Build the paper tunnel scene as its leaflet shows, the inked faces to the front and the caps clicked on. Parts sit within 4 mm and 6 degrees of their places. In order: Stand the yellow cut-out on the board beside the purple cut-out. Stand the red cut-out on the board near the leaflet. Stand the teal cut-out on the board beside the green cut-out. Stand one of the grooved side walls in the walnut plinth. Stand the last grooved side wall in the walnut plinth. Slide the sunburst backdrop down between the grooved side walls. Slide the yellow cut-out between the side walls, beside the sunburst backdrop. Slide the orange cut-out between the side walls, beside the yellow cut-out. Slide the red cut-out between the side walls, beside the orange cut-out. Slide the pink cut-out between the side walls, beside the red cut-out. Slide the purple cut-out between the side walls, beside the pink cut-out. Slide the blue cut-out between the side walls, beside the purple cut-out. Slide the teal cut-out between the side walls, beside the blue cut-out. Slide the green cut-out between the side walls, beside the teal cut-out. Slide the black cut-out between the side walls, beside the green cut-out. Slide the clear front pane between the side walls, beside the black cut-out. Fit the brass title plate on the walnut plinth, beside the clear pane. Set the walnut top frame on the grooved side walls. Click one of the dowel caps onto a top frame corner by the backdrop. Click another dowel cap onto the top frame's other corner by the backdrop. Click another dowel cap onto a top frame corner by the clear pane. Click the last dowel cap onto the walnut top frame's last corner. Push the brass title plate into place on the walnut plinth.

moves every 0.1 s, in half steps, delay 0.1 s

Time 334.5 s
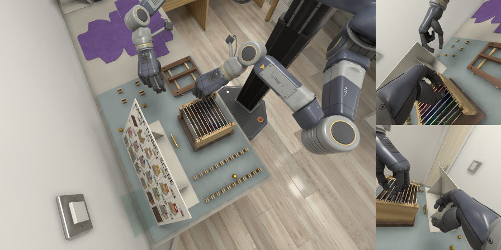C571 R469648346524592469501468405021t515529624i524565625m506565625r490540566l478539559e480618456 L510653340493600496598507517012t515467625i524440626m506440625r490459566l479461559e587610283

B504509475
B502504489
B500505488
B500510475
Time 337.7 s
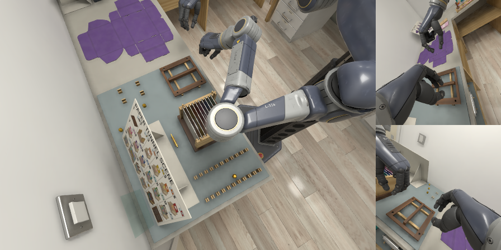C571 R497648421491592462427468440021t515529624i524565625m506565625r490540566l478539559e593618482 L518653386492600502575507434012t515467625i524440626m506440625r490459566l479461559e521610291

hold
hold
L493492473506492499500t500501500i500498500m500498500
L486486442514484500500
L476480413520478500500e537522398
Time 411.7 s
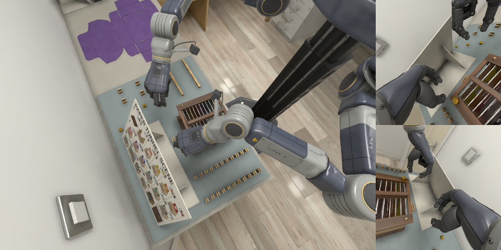C571 R474645329497599484473484405027t515526625i524568626m507568625r490540566l479539560e504598438 L497651288498600497599502512030t514476625i523431625m506431625r490460566l479460559e590604248

hold
hold
hold
hold
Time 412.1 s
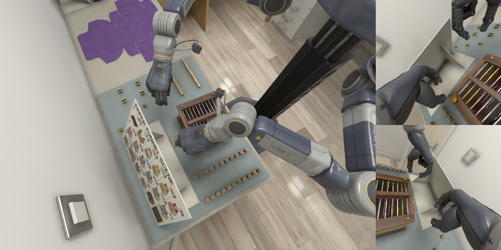C571 R474645329496599484473484405027t515526625i524568626m507568626r490540566l479539560e504598437 L498651288498600497599503512030t514476625i523431625m506431625r490460566l479460559e591604248

hold
hold
hold
R485518507502504500500t500499500i500501500m500501500
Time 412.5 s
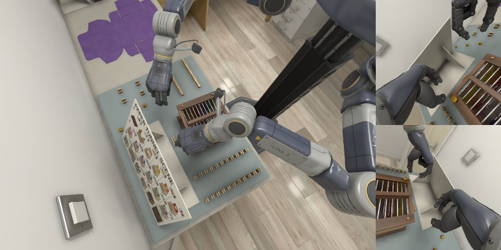C571 R475644330496599484473484405027t515526625i524568626m507568626r490540566l479539560e504598438 L498651289498600497599503512030t514476625i523431625m506431625r490460566l479460559e591604248

R468540516504510497500
R454560526506516497500m500501500
R443572533508520499500e497520496
R437580536508522499500e494522487
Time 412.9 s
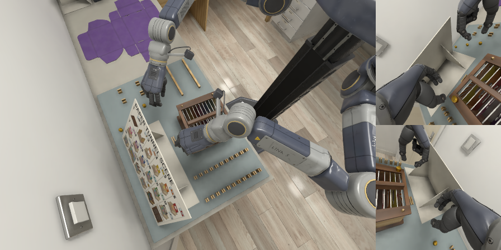C571 R467655334497599488465488407029t515525625i524569626m507569626r490540566l479539560e504602438 L498651288498600497599503512030t514476625i523431625m506431625r490460566l479460559e590604248

R435580534508522497500e491530485
R435582534508522497500
R435582534509522496500
R439576533508520499500
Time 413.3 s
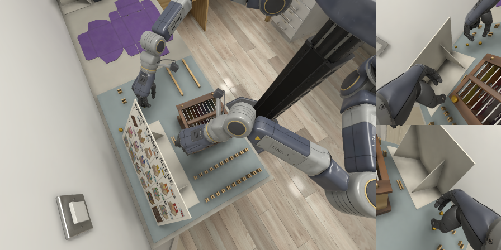C571 R452673342499600494450494414029t515525625i524569626m507569626r490540566l479539560e503608435 L498651288498600497599503512030t514476625i523431625m506431625r490460566l479460559e591604248

R444568530508518499500e495532472
R458552524506514499500e495524472
R473534517504510499500e496518478
R487516508
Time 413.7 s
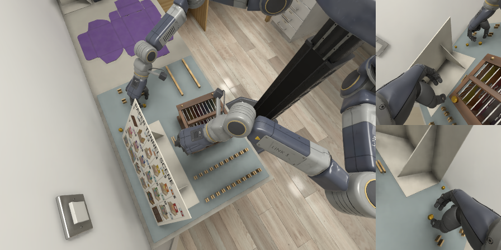C571 R441686348501600500440500420029t515525625i524569626m507569626r490540566l479539560e502615430 L498651288498600497599503512030t514476625i523431625m506431625r490460566l479460559e591604248

R498504502500502502500
hold
hold
hold
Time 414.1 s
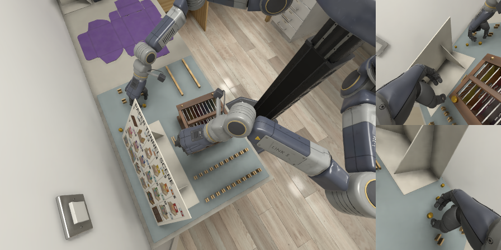C571 R440688348500600500438500421029t515525625i524569626m507569626r490540566l479539560e502616429 L498651289498600497599503512030t514476625i523431625m506431625r490460566l479460559e591604248

hold
R502496500
R500496500
hold
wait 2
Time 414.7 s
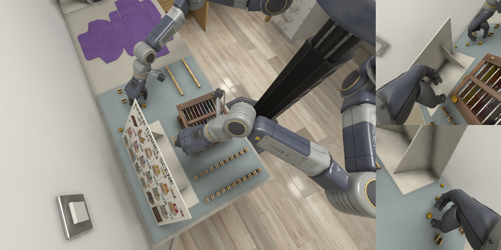C571 R439688348500600500438500421029t515525625i524569626m507569626r490540566l479539560e502616429 L498651288498600497599503512030t514476625i523431625m506431625r490460566l479460559e591604248

R504514499
R504528499
R504532499
R502526500
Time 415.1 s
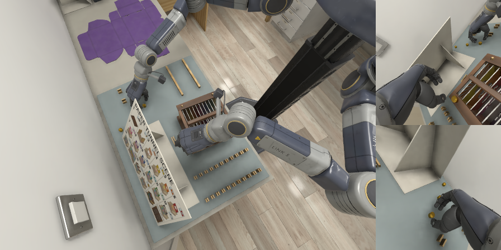C571 R440692348500600500438500421029t515525625i524569626m507569626r490540566l479539560e502618428 L498651288498600497599503512030t514476625i523431625m506431625r490460566l479460559e591604248

R502524500
R502520500
R502512502
hold
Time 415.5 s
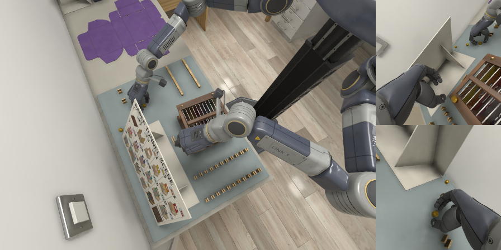C571 R439697348500600500438500421029t515525625i524569626m507569626r490540566l479539560e502622427 L498651288498600497599503512030t514476625i523431625m506431625r490460566l479460559e591604248

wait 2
Rt500506500i500495500m500495500
Ri500494500m500494500
Rt500506500i499494500m500494500
Rt500506500i499494500m500494500
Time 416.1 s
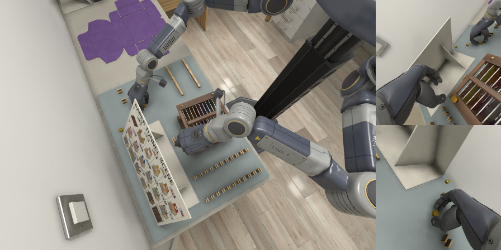C571 R439697348500600500438500421021t515529625i524565626m507565626r490540566l479539560e502622427 L498651288498600497599503512030t514476625i523431625m506431625r490460566l479460559e591604248

Rt500505500i500494500m500494500
Rt500505500i500494500m500494500
Rt500504499i500498499m500498499
Rt501509497i499497498m499497498r500500499l500500499
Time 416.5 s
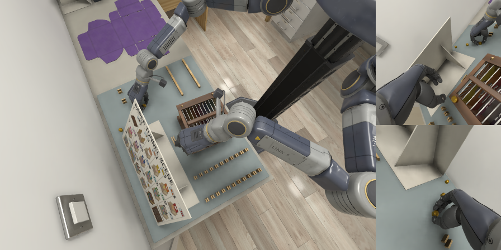C571 R439697348500600500438500421012t515532625i524560626m507559626r490540566l479539560e502622427 L498651288498600497599503512030t514476625i523431625m506431625r490460566l479460559e591604248

Rt501514495i499495498m499495497r500500497l501500497
Rt501514495i499493498m499494497
Ri499492498m500493497r500500497l501501497
Rr500500497
